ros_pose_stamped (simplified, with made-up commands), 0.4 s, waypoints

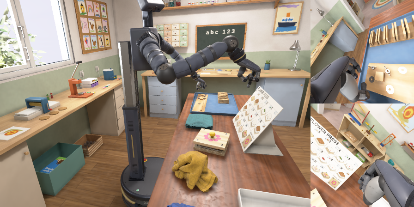R 576 -445 375, 0 -1 -100, 100 0 0, 0, tips 21 44 80, 17 48 125, 6 43 74, -10 40 66, -22 39 60. L 487 564 66, 0 0 -100, -90 -43 0, 18, tips 17 -23 106, 17 -70 107, 6 -44 74, -10 -40 66, -21 -39 59. Base. Camera 231 -1394 629, -11 94 -34, 99 10 -5
right_pose: {position: {x: 0.5764, y: -0.4455, z: 0.3751}, orientation: {x: 0.707, y: 0.707, z: -0.002, w: 0.002}}
right_gripper: {position: 0.0000}
right_thumb: {thumb_x: 0.0208, thumb_y: 0.0442, thumb_z: 0.0805}
right_index: {index_x: 0.0172, index_y: 0.0480, index_z: 0.1246}
right_middle: {middle_x: 0.0062, middle_y: 0.0434, middle_z: 0.0744}
right_ring: {ring_x: -0.0102, ring_y: 0.0402, ring_z: 0.0663}
right_little: {little_x: -0.0219, little_y: 0.0390, little_z: 0.0598}
left_pose: {position: {x: 0.4865, y: 0.5643, z: 0.0658}, orientation: {x: -0.846, y: 0.533, z: 0.000, w: 0.000}}
left_gripper: {position: 0.0183}
left_thumb: {thumb_x: 0.0166, thumb_y: -0.0235, thumb_z: 0.1059}
left_index: {index_x: 0.0170, index_y: -0.0701, index_z: 0.1070}
left_middle: {middle_x: 0.0060, middle_y: -0.0435, middle_z: 0.0740}
left_ring: {ring_x: -0.0097, ring_y: -0.0404, ring_z: 0.0655}
left_little: {little_x: -0.0214, little_y: -0.0394, little_z: 0.0587}
base: {forward: 0.0000, left: 0.0000, turn_left: 0.000}

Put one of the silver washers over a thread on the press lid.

right_thumb: {thumb_x: 0.0207, thumb_y: 0.0441, thumb_z: 0.0804}
right_index: {index_x: 0.0169, index_y: 0.0478, index_z: 0.1247}
right_middle: {middle_x: 0.0061, middle_y: 0.0438, middle_z: 0.0740}
right_ring: {ring_x: -0.0104, ring_y: 0.0396, ring_z: 0.0670}
right_little: {little_x: -0.0218, little_y: 0.0390, little_z: 0.0597}
left_pose: {position: {x: 0.4899, y: 0.5635, z: 0.0651}, orientation: {x: -0.846, y: 0.533, z: 0.000, w: 0.000}}
left_gripper: {position: 0.0180}
left_thumb: {thumb_x: 0.0168, thumb_y: -0.0238, thumb_z: 0.1063}
left_index: {index_x: 0.0172, index_y: -0.0704, index_z: 0.1073}
left_middle: {middle_x: 0.0060, middle_y: -0.0436, middle_z: 0.0749}
left_ring: {ring_x: -0.0107, ring_y: -0.0402, ring_z: 0.0662}
left_little: {little_x: -0.0205, little_y: -0.0389, little_z: 0.0596}
base: {forward: -0.0001, left: 0.0000, turn_left: 0.000}
